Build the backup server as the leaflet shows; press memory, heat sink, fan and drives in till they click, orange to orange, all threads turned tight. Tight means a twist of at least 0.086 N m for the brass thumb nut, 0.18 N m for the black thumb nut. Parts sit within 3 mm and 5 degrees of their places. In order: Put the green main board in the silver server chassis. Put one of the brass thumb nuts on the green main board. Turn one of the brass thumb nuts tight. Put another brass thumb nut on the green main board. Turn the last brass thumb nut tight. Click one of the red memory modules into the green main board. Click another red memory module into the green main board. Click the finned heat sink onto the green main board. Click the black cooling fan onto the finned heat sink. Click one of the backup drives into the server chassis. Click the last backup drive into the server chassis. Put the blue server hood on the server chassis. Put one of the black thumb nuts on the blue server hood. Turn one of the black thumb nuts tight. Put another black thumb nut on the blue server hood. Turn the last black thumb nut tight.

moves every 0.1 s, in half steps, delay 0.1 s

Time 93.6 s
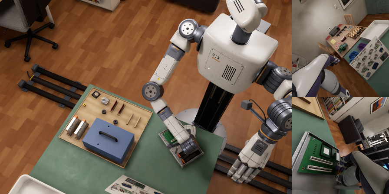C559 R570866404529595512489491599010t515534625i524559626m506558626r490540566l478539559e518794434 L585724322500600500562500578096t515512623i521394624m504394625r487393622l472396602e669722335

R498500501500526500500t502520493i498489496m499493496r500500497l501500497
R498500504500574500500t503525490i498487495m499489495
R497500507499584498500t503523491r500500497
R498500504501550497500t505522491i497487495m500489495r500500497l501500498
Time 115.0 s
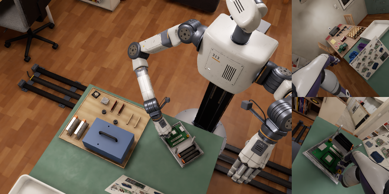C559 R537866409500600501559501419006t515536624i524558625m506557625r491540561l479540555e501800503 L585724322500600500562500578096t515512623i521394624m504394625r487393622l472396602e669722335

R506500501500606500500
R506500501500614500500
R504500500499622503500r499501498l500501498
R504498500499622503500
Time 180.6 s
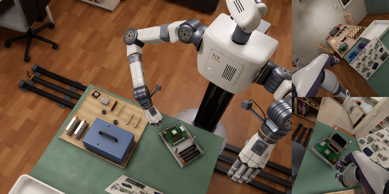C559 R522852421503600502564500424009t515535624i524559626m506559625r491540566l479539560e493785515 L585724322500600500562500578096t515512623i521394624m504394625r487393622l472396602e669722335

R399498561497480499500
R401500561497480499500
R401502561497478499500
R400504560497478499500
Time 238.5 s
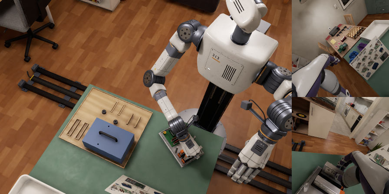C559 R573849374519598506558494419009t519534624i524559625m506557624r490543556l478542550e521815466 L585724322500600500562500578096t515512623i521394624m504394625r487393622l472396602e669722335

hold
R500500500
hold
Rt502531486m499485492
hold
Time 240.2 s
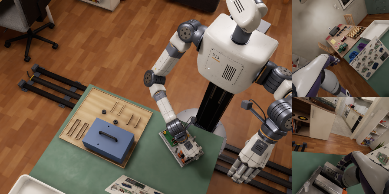C559 R573852375521597507558494419009t519534624i524559625m505557624r490543556l478542550e522815466 L585724322500600500562500578096t515512623i521394624m504394625r487393622l472396602e669722335

R499500498
R500498500
R500500500
R500504500500500500500
R500506500
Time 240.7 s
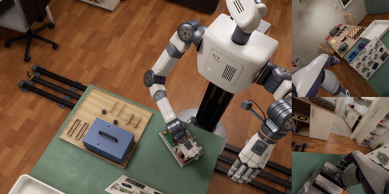C559 R573852375521597507558494419009t519534624i524559625m505557624r490543556l478542550e522815466 L585724322500600500562500578096t515512623i521394624m504394625r487393622l472396602e669722335

R500508500
hold
hold
hold
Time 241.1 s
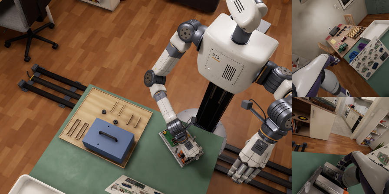C559 R574853375521597507558493419009t519534624i524559625m505557624r490543556l478542550e522815466 L585724322500600500562500578096t515512623i521394624m504394625r487393622l472396602e669722335

R497500499
R497496499
R497494499
R500492500
hold
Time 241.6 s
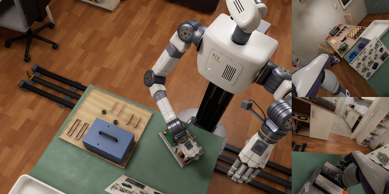C559 R573852375521597507558494419009t519534624i524559625m505557624r490543556l478542550e522815466 L585724322500600500562500578096t515512623i521394624m504394625r487393622l472396602e669722335

hold
hold
hold
hold
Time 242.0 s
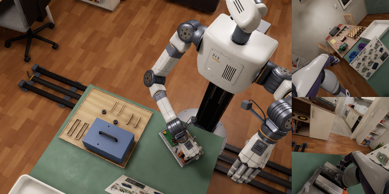C559 R574851375521597507558494419009t519534624i524559625m505557624r490543556l478542550e522815466 L585724322500600500562500578096t515512623i521394624m504394625r487393622l472396602e669722335

R502496499
hold
hold
hold
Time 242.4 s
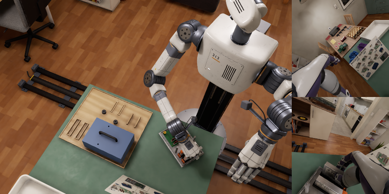C559 R574851375521597508558494419009t519534624i524559625m505557624r490543556l478542550e522815466 L585724322500600500562500578096t515512623i521394624m504394625r487393622l472396602e669722335

R500498500500498500500
R500500500499496498500
R499502498501496497500
R497504499502500496500
R497504499502500496500
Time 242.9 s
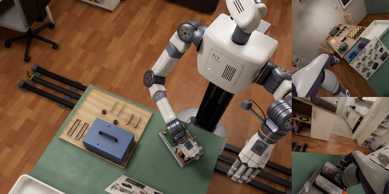C559 R574851374522597508559493420009t519534624i524559625m505557624r490543556l478542550e522815466 L585724322500600500562500578096t515512623i521394624m504394625r487393622l472396602e669722335

R497506499502500496500
R499508498502500496500
R499508498
R500506500
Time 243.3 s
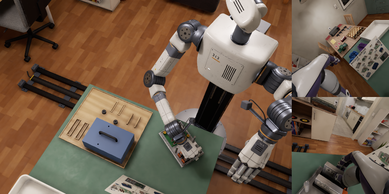C559 R573853374524596510559493420009t519534624i524559625m505557624r490543556l478542550e522815465 L585724322500600500562500578096t515512623i521394624m504394625r487393622l472396602e669722335

hold
hold
hold
R500508500
R500520500
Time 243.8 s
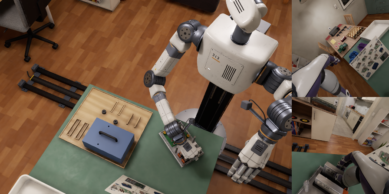C559 R573854374524597510559493420009t519534624i524559625m505557624r490543556l478542550e522815466 L585724322500600500562500578096t515512623i521394624m504394625r487393622l472396602e669722335

R501524502
R498520501
R498518501500498500500
R498524504
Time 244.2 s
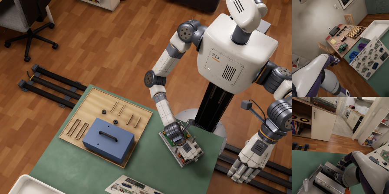C559 R573857374525596509559493420008t519534624i524559625m505557624r490543556l478542550e523815466 L585724322500600500562500578096t515512623i521394624m504394625r487393622l472396602e669722335

R498524504
hold
R499522503t500532485m500488494
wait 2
R499514503
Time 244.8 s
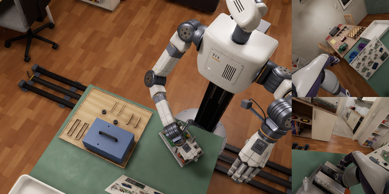C559 R573857374525596509560492420008t519534624i524559625m505557623r490543556l478542550e523815466 L585724322500600500562500578096t515512623i521394624m504394625r487393622l472396602e669722335

R501506502
R501498502
R501492502
hold
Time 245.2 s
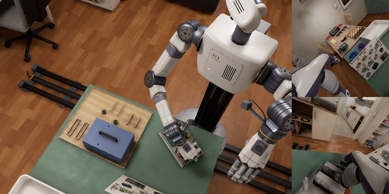C559 R573857374524596510560493420009t518534624i524559625m505557624r490543556l478542550e522815466 L585724321500600500562500578096t515512623i521394624m504394625r487393622l472396602e669723335

R502492499
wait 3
R502496499t500517494i499491497m500493497
R502500499t500501500i500501500m500499500
Rt500498500i500502500m500502500
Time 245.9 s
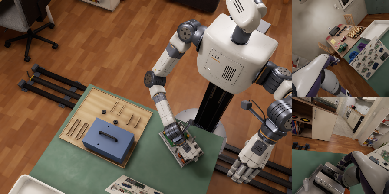C559 R573857374524596510560493420010t519533624i524559625m505557624r490543556l478542550e523815466 L585724322500600500562500578096t515512623i521394624m504394625r487393622l472396602e669722335

Rt500498500i500504500m500504500
Rt500499499
Ri500502500m500502500
hold
